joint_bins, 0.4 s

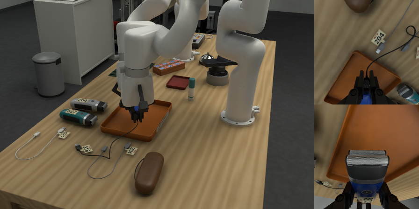R joints 63 46 -12 81 31 41 124, 446 262 79, 0 35 -94, -100 -1 0, 46. L joints -27 -1 21 143 4 38 81, 453 370 91, 0 -3 -100, 100 1 0, 12. Camera 629 1288 632, -23 -85 -47, -97 25 2

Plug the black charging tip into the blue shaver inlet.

128 128 128 128 128 128 128 105 131 127 131 130 129 127 134 0
